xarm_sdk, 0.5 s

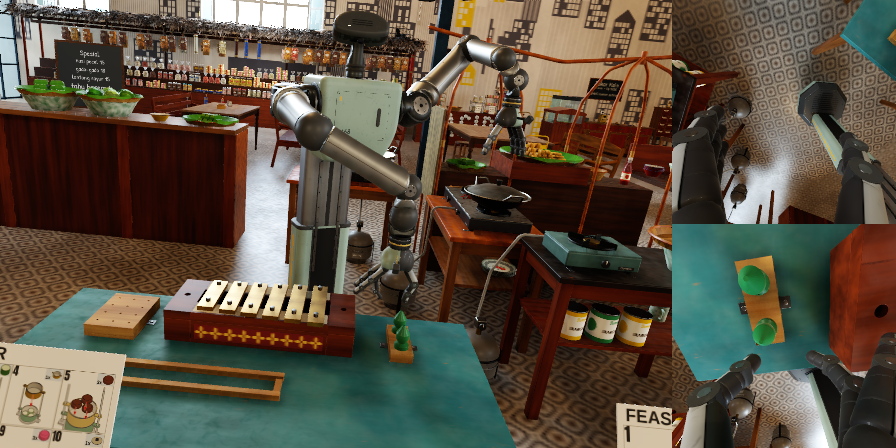R 538 -62 932, -1 -1 -100, -51 -86 1, 52, tips 0 -36 145, 23 102 130, 0 33 147, -23 102 129. L 314 465 1305, 0 0 -100, 0 -100 0, 126, tips 0 76 145, 23 -74 147, 0 -74 147, -23 -74 147. Base. Camera 1542 -759 1517, -85 43 -31, 42 90 9
right.set_servo_cartesian([538.4, -61.8, 931.8, 179.5, 0.1, -30.6])
right.set_gripper_position(351)
right.move_thumb(0.0, -36.3, 145.0)
right.move_index(23.0, 101.5, 130.2)
right.move_middle(0.0, 33.5, 146.9)
right.move_ring(-23.0, 102.1, 129.5)
left.set_servo_cartesian([313.7, 464.9, 1304.5, 179.9, 0.2, 0.0])
left.set_gripper_position(850)
left.move_thumb(0.0, 75.7, 144.9)
left.move_index(23.0, -74.1, 146.5)
left.move_middle(0.0, -74.1, 146.5)
left.move_ring(-23.0, -74.1, 146.5)
base.move(0.0, 0.0, 0.0)

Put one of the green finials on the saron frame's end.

right.set_servo_cartesian([561.0, -37.3, 903.5, 180.5, -0.3, -24.7])
right.move_thumb(0.0, -36.4, 144.9)
right.move_index(23.0, 102.6, 129.1)
right.move_middle(0.0, 33.9, 147.0)
right.move_ring(-23.0, 102.2, 129.4)
left.set_servo_cartesian([313.6, 464.4, 1304.7, 179.9, 0.2, 0.0])
